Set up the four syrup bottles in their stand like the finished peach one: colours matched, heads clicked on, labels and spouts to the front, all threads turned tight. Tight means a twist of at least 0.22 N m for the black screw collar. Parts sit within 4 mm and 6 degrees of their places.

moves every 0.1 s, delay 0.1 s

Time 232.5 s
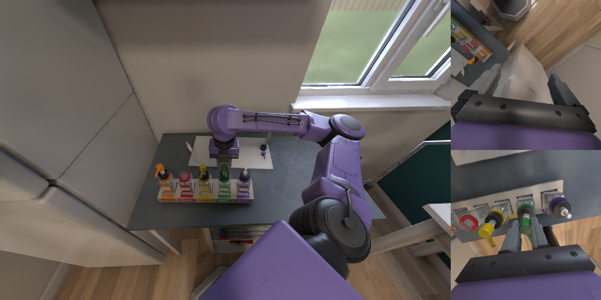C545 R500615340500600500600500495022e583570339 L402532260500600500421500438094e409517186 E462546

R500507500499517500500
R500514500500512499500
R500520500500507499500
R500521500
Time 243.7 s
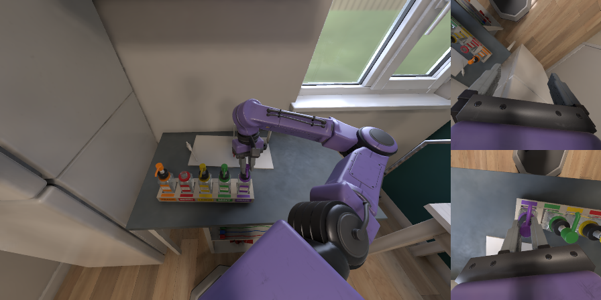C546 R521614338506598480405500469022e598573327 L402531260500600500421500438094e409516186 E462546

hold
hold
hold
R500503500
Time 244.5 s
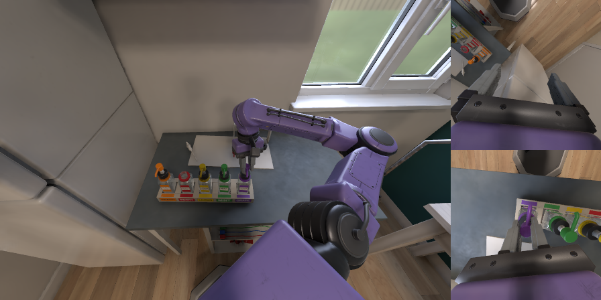C546 R521615338506598480405500469022e598573328 L402531260500600500421500438094e409517186 E462546

R500500500
hold
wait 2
R500489500
R500478500
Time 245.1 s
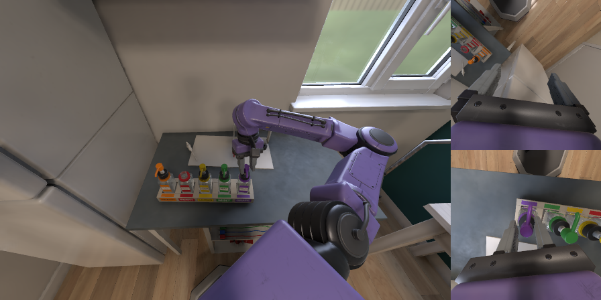C546 R521615338506598480405500469033e598573328 L402531260500600500421500438094e409517186 E462546

R500467500
R500465499
R500470500
R500479500
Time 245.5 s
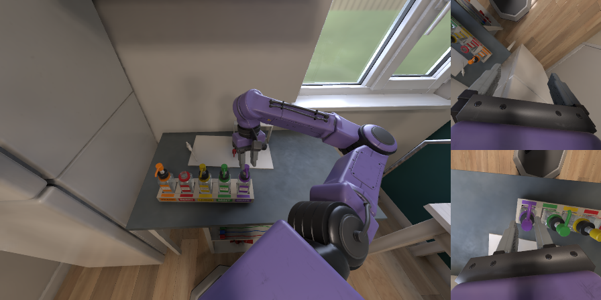C546 R521605338506598480405500469033e597570329 L402531260500600500421500438094e409517186 E462546

R500487500
R500493500
R500496500
hold
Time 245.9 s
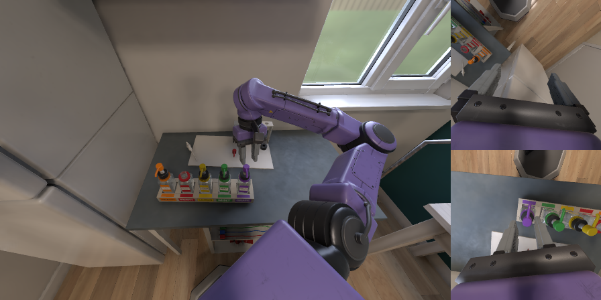C546 R521601338506598480405500469033e596569329 L402531260500600500421500438094e409517186 E462546

hold
hold
B500500501
B500500508
B500500521
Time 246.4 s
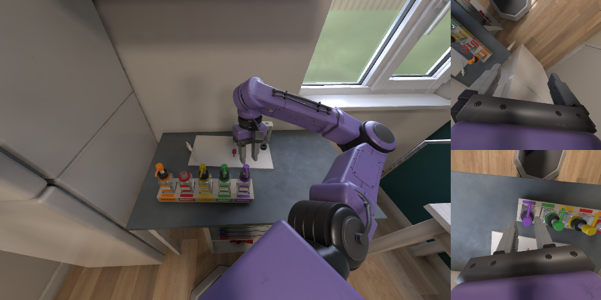C546 R521601338506598480405500469033e596569329 L402531260500600500421500438094e409517186 E462546

L499500499 B500500538
R498500499 B500500552
L498500498 B500500563
L499500498 B500500571
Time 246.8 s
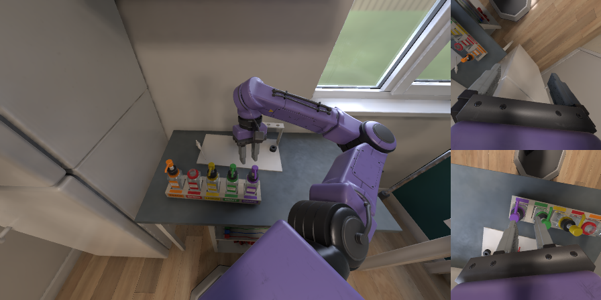C546 R521601338506598480405500469033e593569331 L402531260500600500421500438094e410517184 E462546

R499500500 B500500576
B500500576
L500500499 B500500573
B500500567
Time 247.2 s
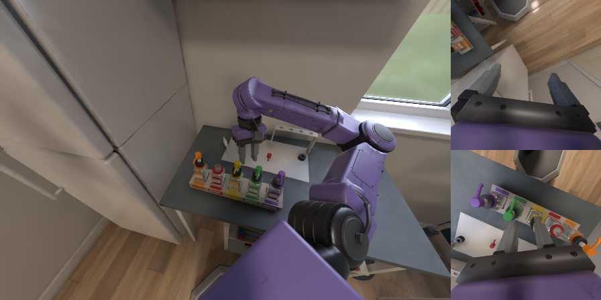C546 R521601338506598480405500469033e596569329 L402531259500600500421500438094e409517186 E462546

B500500558
B500500545
R501500500 L501500501 B500500530
R502500500 B500500515
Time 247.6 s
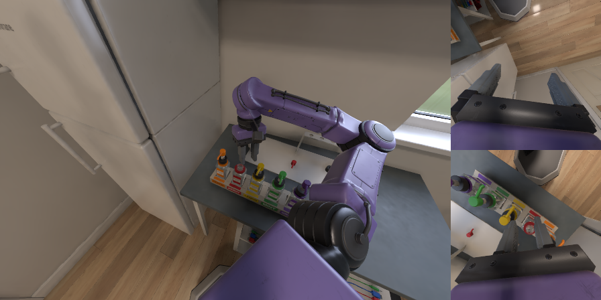C545 R521601338506598480405500469033e595569330 L402531259500600500421500438094e410517185 E462546

L502500502
R502500500
hold
hold
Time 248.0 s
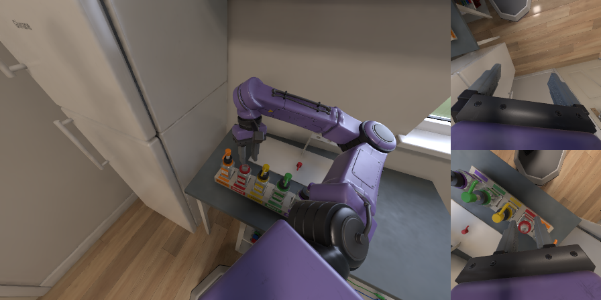C546 R521601338506598480405500469033e596569329 L402531260500600500421500438094e409517186 E462546

hold
R503506512501501500500
R507514526502503500500
R513524546503505500500
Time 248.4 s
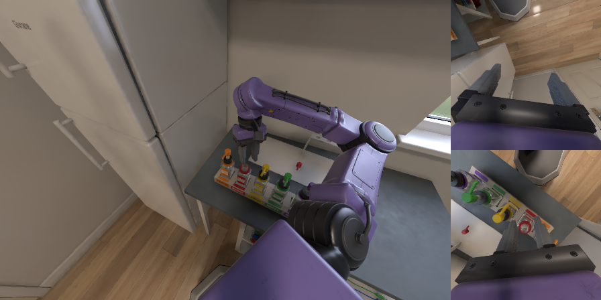C545 R522601340506598481405500469033e597570329 L402531260500600500421500438094e409517186 E462546

R517530561505506500500
R521534572506507500500
R522536576506507500500
R522536578507507500500
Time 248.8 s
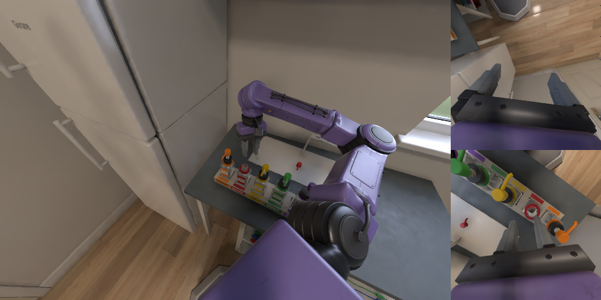C546 R527611359505599484403501476033e597572329 L402531260500600500421500438094e409517186 E462546

R522536578507507501497
R522536578507507501500
R523536578507508501500
R523537578508508501500
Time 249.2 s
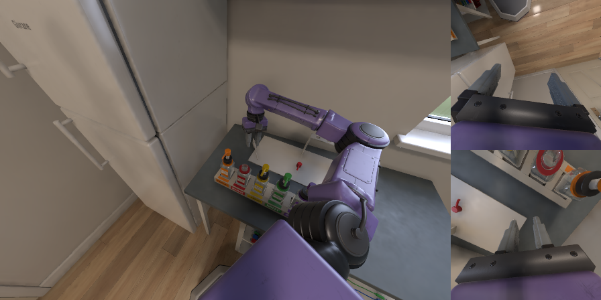C546 R533621381503599489401501483030e594571332 L402531260500600500421500438094e409517186 E462546

R522537578508508501500
R521539577508507501500e463504524
R520541574507507501500e455511526
R517542564506506501500e452515524
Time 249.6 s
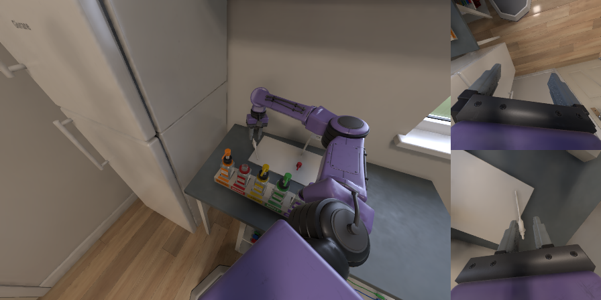C546 R540635409501600496400501493030e580571341 L402531260500600500421500438094e409517186 E462546

R514542552505505501500e452518520
R509534535505503501500e465517512
R505525520504502500500
R502515509
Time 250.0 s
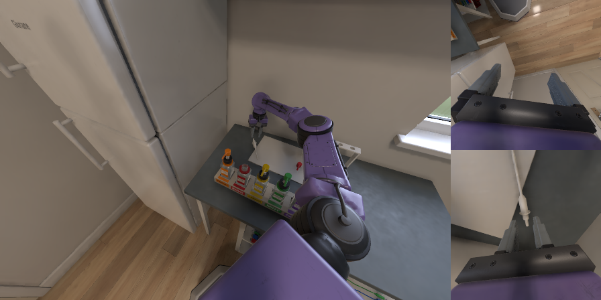C546 R545648425500600500400500498030e567576346 L402531260500600500421500438094e409516186 E462546

R500509504
R499505502
hold
R500501500
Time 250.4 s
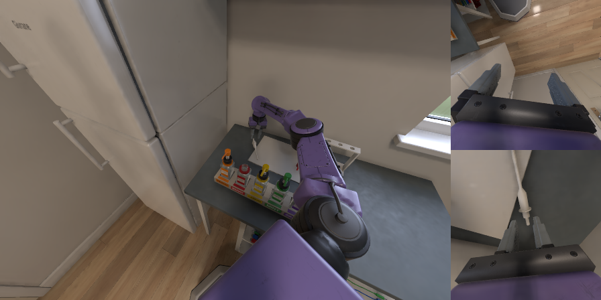C546 R545651427500600502400500499030e565578346 L402531260500600500421500438094e409517186 E462546

hold
hold
hold
R499509499
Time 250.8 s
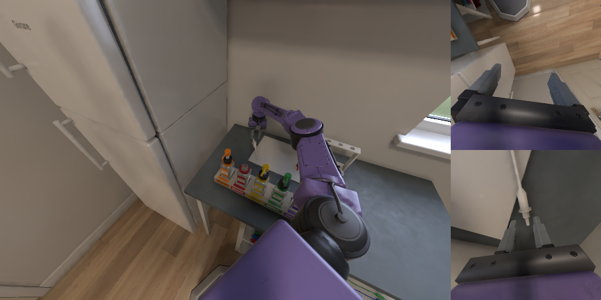C546 R545651427500600502400500499030e565578346 L402531260500600500421500438094e409517186 E462546

R499517498500499500500
R499522498
R500520499
R500515499
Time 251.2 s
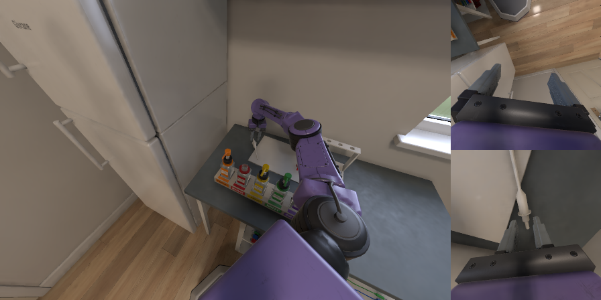C546 R545655426500600502400500498030e565579346 L402531260500600500421500438094e409517186 E462546

R500509499
hold
R500502500
hold
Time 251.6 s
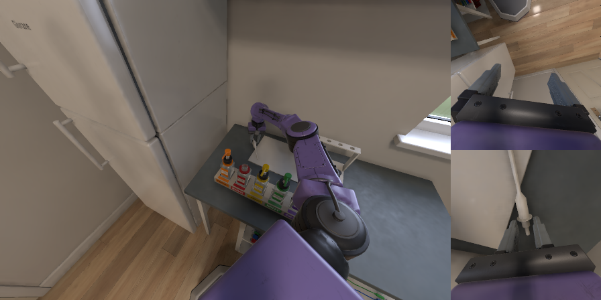C546 R545659426500600502400500498030e564581346 L402531260500600500421500438094e409517186 E462546

hold
hold
R500499500500500500469
hold
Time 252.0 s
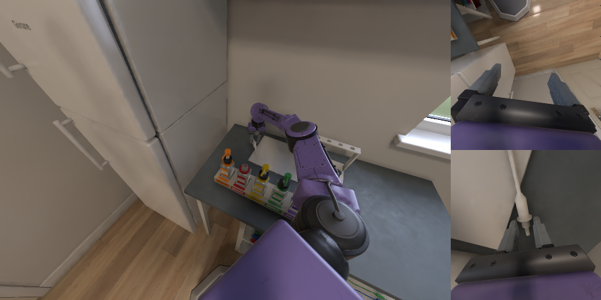C546 R545660426500600502400500498030e564581346 L402531260500600500421500438094e409517186 E462546

hold
hold
R500497499500500501500
R499485496499497502500
R496470490498492505500
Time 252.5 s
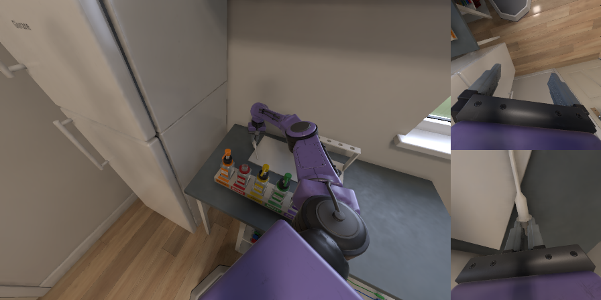C546 R545659426500600502400500498013e565580346 L402531260500600500421500438094e409517186 E462546

R490452475494481513500
R485439458491469522500
R480432443491458531500
R477431435493452537500
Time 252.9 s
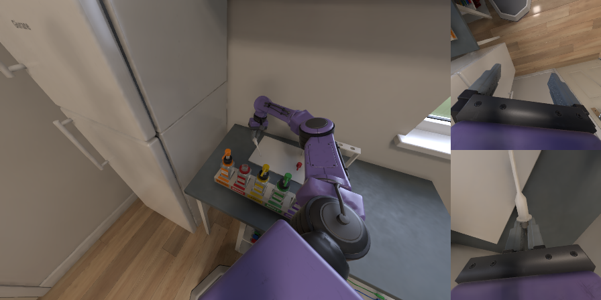C546 R543647420489599497402489482013e574575343 L402532260500600500421500438094e409517186 E462546

R476432431497450542500
R476433430500451546500
R476433430505454549500
R477433431509457552500
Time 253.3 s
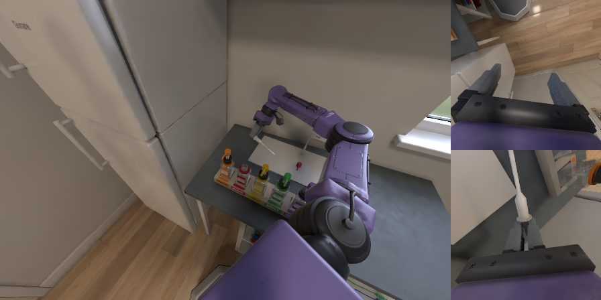C546 R534622396451583474445448434013e594574331 L402531260500600500421500438094e409517186 E462546

R477432431513462554500
R478431432516466556500
R479432432519472558500e530509463
R480434434521477559500e526509463
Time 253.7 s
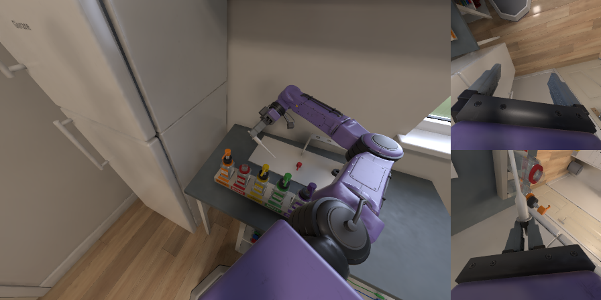C546 R528604377428556459503444417013e603576323 L402531260500600500421500438094e409517186 E462546

R483444438521484557500
R485456446520489551500
R490477460515494539500
R493493475510497526500
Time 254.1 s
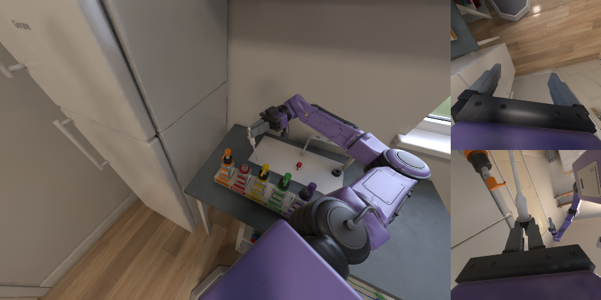C546 R521584354415512449549486414013e612580309 L402531260500600500421500438094e409517186 E462546

R497504488
R498506495
hold
R500502499
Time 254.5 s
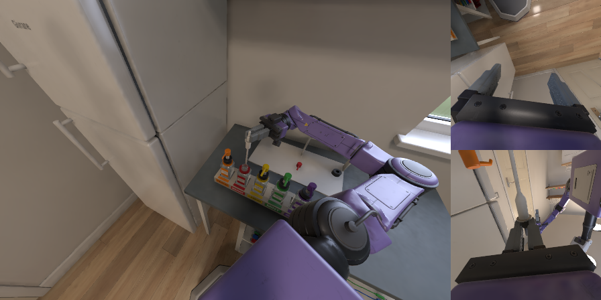C546 R520584350414500448552500414013e612582307 L402531260500600500421500438094e409517186 E462546

hold
hold
hold
R500505501500500501500
R501510502
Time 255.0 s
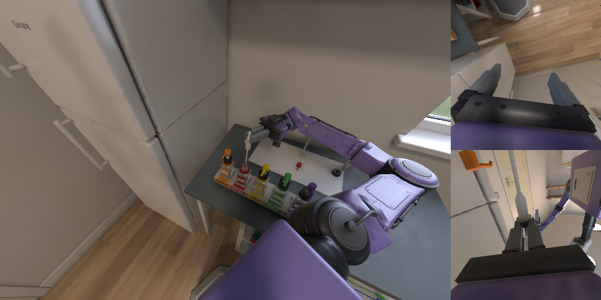C546 R520584349414500448552500414013e612582307 L402531260500600500421500438094e409517186 E462546

R501515502
R501516502
R500512501
hold
